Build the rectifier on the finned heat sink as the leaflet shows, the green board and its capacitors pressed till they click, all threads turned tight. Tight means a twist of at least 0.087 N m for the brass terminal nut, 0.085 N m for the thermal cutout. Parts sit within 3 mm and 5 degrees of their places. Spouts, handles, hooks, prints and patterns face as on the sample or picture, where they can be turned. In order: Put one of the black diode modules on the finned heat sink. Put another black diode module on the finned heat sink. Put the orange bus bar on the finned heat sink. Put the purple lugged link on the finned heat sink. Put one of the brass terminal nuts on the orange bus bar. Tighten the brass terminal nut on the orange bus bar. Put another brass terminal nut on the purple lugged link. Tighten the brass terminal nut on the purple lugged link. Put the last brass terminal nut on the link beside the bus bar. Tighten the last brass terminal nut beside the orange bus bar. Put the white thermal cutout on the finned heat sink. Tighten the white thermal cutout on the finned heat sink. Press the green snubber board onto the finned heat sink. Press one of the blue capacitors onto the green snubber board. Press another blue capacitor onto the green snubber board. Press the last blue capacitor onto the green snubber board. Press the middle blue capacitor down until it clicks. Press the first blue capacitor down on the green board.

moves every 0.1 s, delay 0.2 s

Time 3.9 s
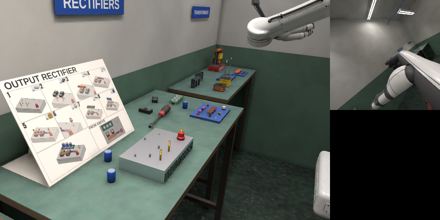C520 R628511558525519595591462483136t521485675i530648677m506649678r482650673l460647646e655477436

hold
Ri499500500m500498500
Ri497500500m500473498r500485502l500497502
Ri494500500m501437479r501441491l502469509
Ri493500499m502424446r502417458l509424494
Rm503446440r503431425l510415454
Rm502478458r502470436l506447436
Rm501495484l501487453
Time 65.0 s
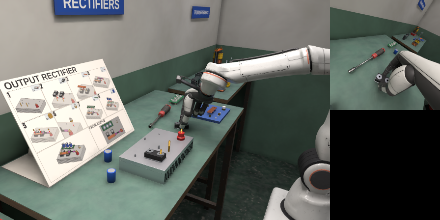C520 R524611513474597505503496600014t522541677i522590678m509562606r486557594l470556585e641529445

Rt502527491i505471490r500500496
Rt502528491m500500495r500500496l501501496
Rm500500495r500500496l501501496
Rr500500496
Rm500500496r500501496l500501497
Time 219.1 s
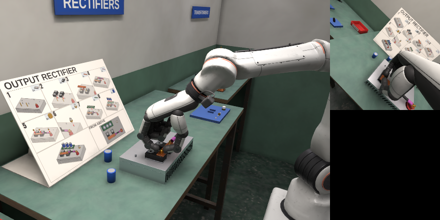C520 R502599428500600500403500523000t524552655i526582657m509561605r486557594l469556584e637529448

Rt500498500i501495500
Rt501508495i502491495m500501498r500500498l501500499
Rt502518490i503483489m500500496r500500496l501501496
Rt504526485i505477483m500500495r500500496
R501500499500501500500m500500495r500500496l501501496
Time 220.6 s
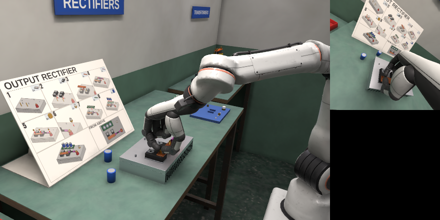C520 R502599428499600500425499566000t521554655i527578658m509563590r486559581l469559573e629529445

R501500501500497499500t505514493i502487492
R501500501500494500500t499500500i500499500m500499500r500499500l500500501
R502500501500493500500t500499500i500501500
R502500501500491500500t500498500i500502500
R501500501500486500500t500497500i500503500
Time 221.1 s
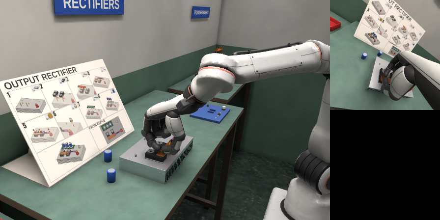C520 R502599428500600500421500562000t521554655i526578658m509563589r486559580l469560573e629529445

R501498501500481500500t500496500i500503500
R501498501499480500500t501495500i499507500m500499506r500499505l500499502
R501498501499481501500t503497500i499505499m500499508l502496505
R501499501500485501500i499503499m500500509l501498504
R501499501500490501500m499500509r500499507l501498507
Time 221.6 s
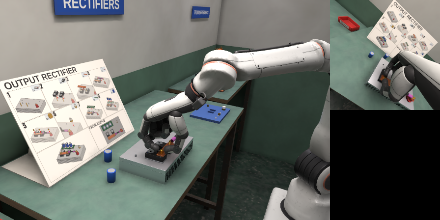C520 R502599428501600500407501536004t521548655i526585658m509562593r486558583l468559574e634529447

R500498501m500500503
R501499501499499501500t501500500m500500503r500500506l501499506
R501499501i500499500m500500503r500500503
Rr500500502
Rm500500503r500500501
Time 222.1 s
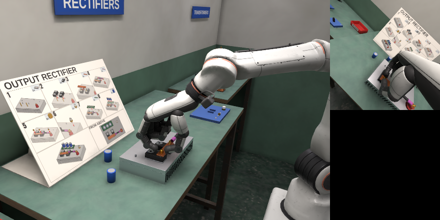C520 R502599428500600500403500523005t524548655i525586657m509562602r486557592l470556583e637529448

hold
hold
R501500500500496500500
R501501499500492500500
R501500500500488500500
R501499501500485500500
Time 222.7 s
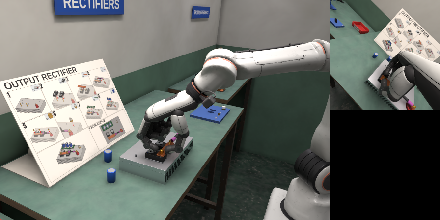C520 R503599428500600500402500520005t524548655i525586657m509562606r486557593l470556584e638529448

R501498501500482500500
R501499501500481500500
R501499501499481500500
R501499501499481500500
R500499501499483500500
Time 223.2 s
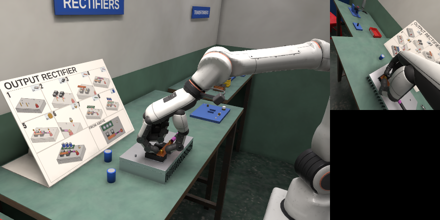C520 R503599428500600501401500489005t524548655i525586657m509562606r486557593l470556584e638529448

R500500501499485500500
R501500501499488500500
R501499501500492500500t500503500i500497500
R501499501500496500500t500505500i500495500
Ri501495500
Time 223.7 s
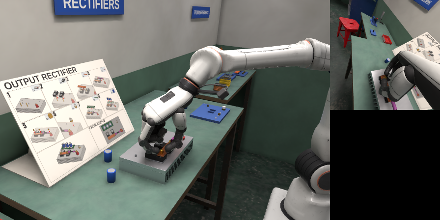C520 R502599428500600500408500461005t524548655i525586657m509562606r486557593l470556584e635529447

Rt500504500i501494500
Rt500503500i501494500
Rt500503500i500494500
Rt500500499i500498499
Rt501509495i502490494m500500498r500500498l500500498
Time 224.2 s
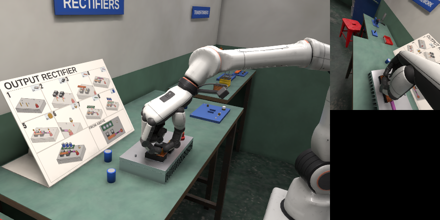C520 R502599428500600500409500459000t524553655i526579658m509562606r486557593l470556584e634529447

Rt503518489i504482487m500499495r500500496l501500496
Rt504525486i506475483r500500496
R501499500500502500500i505475483m500500495r500500496l501501496
R502499501500509500500m500500495r500500496l501501496
R502500501500516500500t504524486r500501496
R501500501500519500500t503519489i504479486m500500496r500501496l500501497
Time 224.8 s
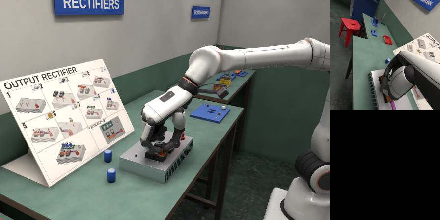C520 R502599428500600500407500462000t524554655i526579658m509561599r486557588l470556579e634529447

R501500501500521501500t504521488i505477485m500500496r500501496l500501497
R501500501500521501500t505524486i505475483m500500496r500501496l500501497
R501500501500521500500t505525485i505474482m500501496l500501497
R501500501500521500500r499502498
R501500501500521500500m500502498r499502498l500501498
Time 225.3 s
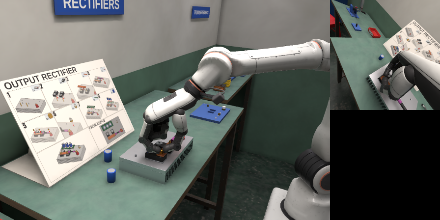C520 R502599428500600500400500498000t523554655i526579658m509561593r486558582l470558574e638529448

R501500501501521500500m500502498
R501500502501521500500
R501500502500520500500
R501500502500521499500
R502500502500521499500
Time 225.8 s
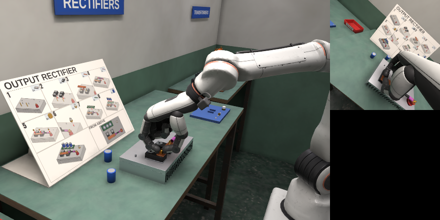C520 R502599427499600500407499536000t520554655i527579658m509564589r486560580l469559572e636529448

R502499503500519499500t511525485r500502499
R502499503500512499500
hold
hold
hold
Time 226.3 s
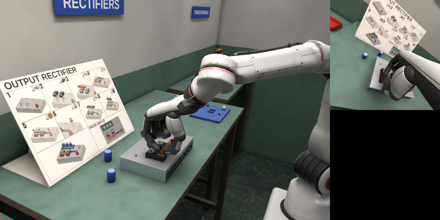C520 R502599428500600500422500562000t518554655i527578658m509564589r486561579l469559572e630529446

Rt513526485
hold
hold
Rt513526484i504478484
Rt508525485i504479485
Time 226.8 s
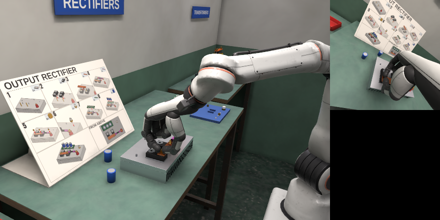C520 R502599428500600500422500562000t519554655i527576657m509564589r486561579l469559572e630529445

Rt505525486i504481487
R500500501500497500500t504520489i503485490m500499502r500499502l501500502
R500500501500494500500t502507496i500498497m500500503l502497504
R501500501499492500500t501494500i498511501m500496511r500497507l501498507
R501500501499491500500t501491501i498514502m499499509r500497512l501498510
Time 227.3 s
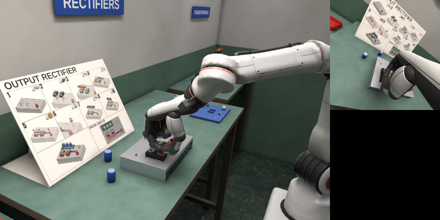C520 R503599428500600501420500560000t523557654i527571654m509563590r486561580l469559573e630529446

R501499501500486500500l500499508
R501499502500480500500i499508503m500500503r500499506l500499505
R501499502499476500500i499502501m500500503r500500502
R501499501499475500500m500500503
R501498501500475501500i500499500m500500503
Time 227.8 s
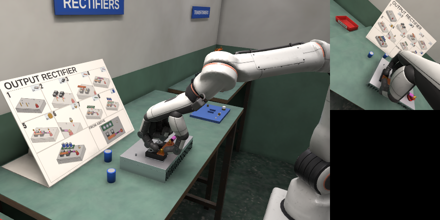C520 R503599428501600501407500537004t524548654i525586657m509561601r486557593l470556584e634529447

R501497501500476501500m500500503
R501498501499479501500m500501503
R500499501499480501500
R501499501499480500500
R501499500499480500500
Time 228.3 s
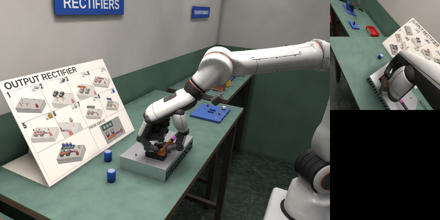C520 R503599428500600501400500494005t524548654i525586657m509562605r486557593l470555584e638529448

R500499500499482500500
R500499501499483500500
R500499501499487500500
R501499500499491500500
R501500500499495500500
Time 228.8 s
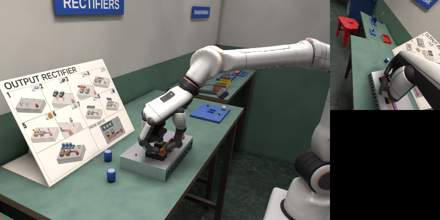C520 R502599428500600501408500461005t524548654i525586657m509562605r486557593l470555584e635529447

R501499501
hold
R501499500500500500500
hold
hold
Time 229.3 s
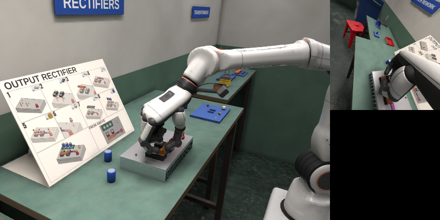C520 R502599428500600500411500455005t524548654i525586657m509562605r486557593l470555584e633529447

R501499503500503500500
R502499505500506500500t500502500i500497500
R502499504500505500500t500505500i500495500
Ri500494500
Rt500504500i501494499
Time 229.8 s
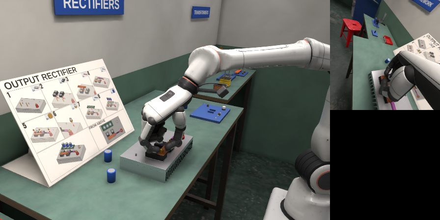C520 R503599429500600500409500460003t524549654i525585657m509562605r486557593l470555584e634529447

Rt500503500i501494499
Rt500503500i501495500
Rt500499500i500499500
Rt501508495i501491494m500500498r500500498l501500498
Rt503517490i504483488m500499495r500500496l501501496
Rt504524486i505476484r500500496
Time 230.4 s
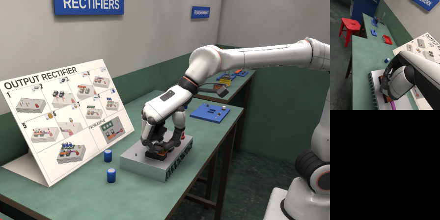C520 R503599429500600500408500460000t524553655i526579658m509562605r486557593l470555584e635529447

R502499501500501500500m500500495r500500496l501501496
R501499501500509500500t504525486i506475484m500500495r500500496l501501497
R501500500500517501500r500500496l501501497
R502500501500521501500m500500496r499501496l500501497
R501500501500522500500m500500496r499501496l500500497
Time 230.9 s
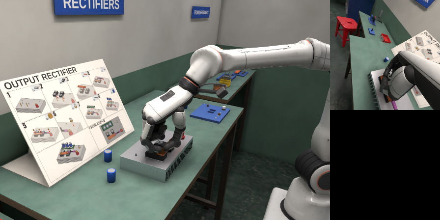C520 R503599429501600500405501469000t523553655i526579657m509562597r486557587l470557578e635529447

R501500502500522500500m500500496r499501496l500501497
R502500502500520501500m500500496r500501497l500501497
R501500502501513501500
Rt508525485m500502498r500502498l500501498
hold
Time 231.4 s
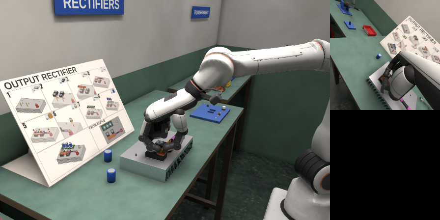C520 R503599429499600500400499506000t520554655i526579658m509562591r486558581l469559574e639529448

hold
R502500503500497499500t505513493i503487492
R502500503500495499500t499500500i500499500m500499500r500499501l500500501
R502500503500493500500t500499500i500501500
R502500502500491500500t499498500i499502500
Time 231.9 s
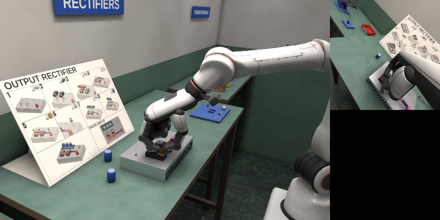C520 R503599429500600500400500505000t521554655i527579657m509564590r486560580l469559572e639529448

R501499502499492500500t500497500i500502500
R501498502499492500500t500496500i500502500
R501498502500488500500t502495500i499506499m500499506r500499503l500499502
R500499501500483500500t503497500i499505499m500498510r500498508l502496505
R500500500500483500500m500498510l501498504
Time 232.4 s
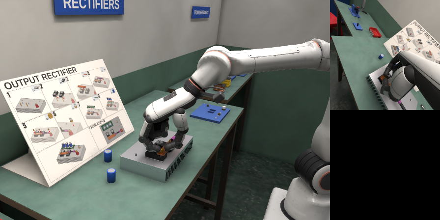C520 R503599430500600500401500489001t520550655i526582658m509563590r486559581l468559573e638529448

R500500501499485500500t502500500m499501508l501498507
R501499501499488500500i500499500m499500503r500500503
R501499501499492501500m500501503r500500503l501499506
R501499501500496500500m500501503r500500503l501500503
R501499501500499500500r500500503
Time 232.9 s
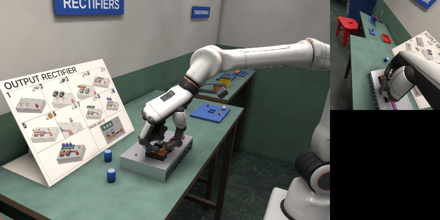C520 R503599429500600500407500462004t524548655i525586657m509561602r486557590l469556582e635529447

hold
hold
hold
R501500501500502500500
R500500501500505500500
R500500500500508500500
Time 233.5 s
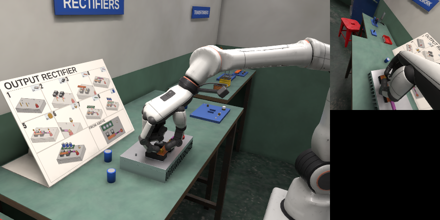C520 R503599430500600500408500460005t524548655i525586657m509562605r486557593l470556584e635529447

R501499500500510500500
R501499501500510500500
R501498501500510500500
R501499500500508500500
R501499500500506501500t500503500i500497500
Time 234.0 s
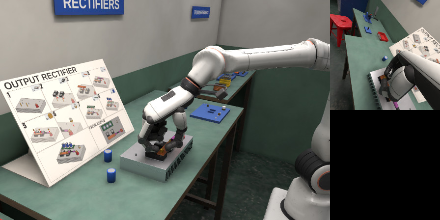C520 R503599430500600500403500474005t524548655i525586657m509562605r486557593l470556584e637529447

Rt501505500i501494500
hold
Rt500503500i501494499
Rt500503500i501494500
Ri500495500
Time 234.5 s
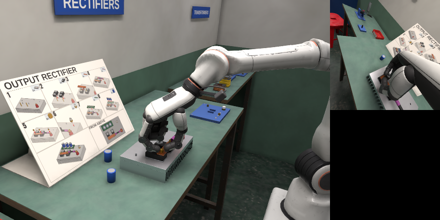C520 R503599430500600500401500483000t525552655i526581657m509562605r486557593l470556584e638529447

Rt500499500i500500499
Rt501508495i502491494m500500498r500500499l500500499
Rt503517490i504482488m500500495r500500496l500500496
Rt504525486i505476484l501500496
R501500501500501500500m500500495r500500496l501501496
R501500501500509500500i506475484m500500496r500500496l501501496
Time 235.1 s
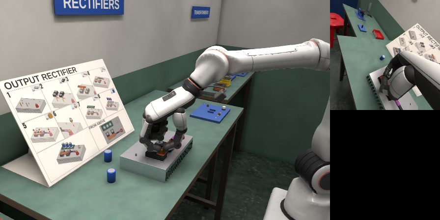C520 R502599429500600500401500483000t524553655i526579657m509562603r486557592l470556583e638529447

R501500501500517500500m500500496r500500496
R501500502500520500500m500500496r499501496l500501497
R502500502500520500500t505525485m500500496r499501496l500501497
R502500502500521500500m500500496r500501496l500501497
R502500502500521500500m500500496r500501497l500501497
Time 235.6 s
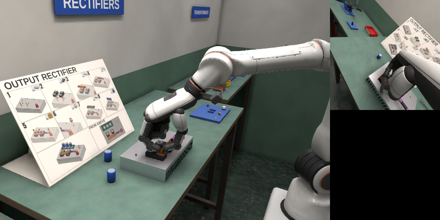C520 R502599429500600500400500503000t523554655i526579657m509562596r486557585l470557577e639529448

R502500502500521500500
R502500502500521500500m500502498r499502498l500501498
R502500503501521500500
R502500503500521499500
R502500502500521499500t511525484m500500499r500502499
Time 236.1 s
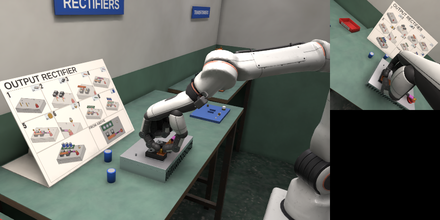C520 R502599429499600499409500540000t520554655i526579658m509563590r486559580l469559573e636529447

R502500502500521500500
R502500501500521500500
R502500501500520499500
R502499501500512499500
Rt506525487i504482488
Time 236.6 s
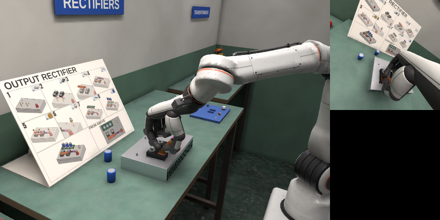C520 R502599429499600500431500572000t518553655i526577657m509564589r486561579l469559572e627529445

Rt505524488
hold
R500500502t505524487i504480487
hold
hold
Rt506525486i504480486
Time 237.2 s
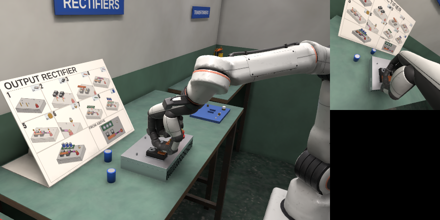C520 R503599429500600500439500579000t523557653i527571655m509564589r486561579l469559572e624530443

R501499501500500500500
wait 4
R500500500
R499501500
hold
hold
R501501501499497500500
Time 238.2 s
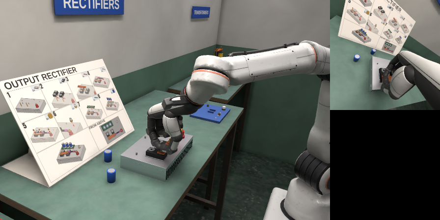C520 R503599429500600500439500579000t522558654i527571655m509564589r486561579l469559572e624530443

R501501501499494500500t505517491i503487491m500500503r500499502l501499502
R501500501500492500500t503502497i500502498m500498510r500497509l501498507
R501500501500489500500t502491501i498513501m500500510l501497511
R501500502500481500500t502490501i498513502m499499512r500498511
R501499502500473500500i498510503l500499506
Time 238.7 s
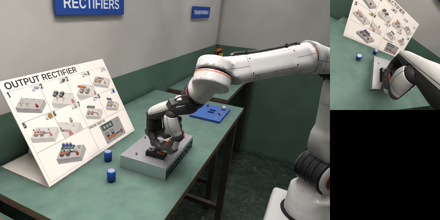C520 R503599429500600500432500573000t523557653i527573654m509562595r486558585l469557577e626529444

R501499502500469500500i499507503m500499505r500500503
R501499502499467501500i499502500m500500502r500500502
R501499501499470501500r500500501l501500500
R501498501499473501500i500499500
R500498501499476501500
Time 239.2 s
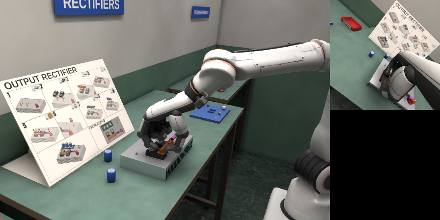C520 R503599430501600500404501529005t524548654i525586657m509562605r486557594l469556585e635529447

R500499501499478501500
R501499501499481501500
R501498501499484501500
R501498501500488501500
R500499501500492500500
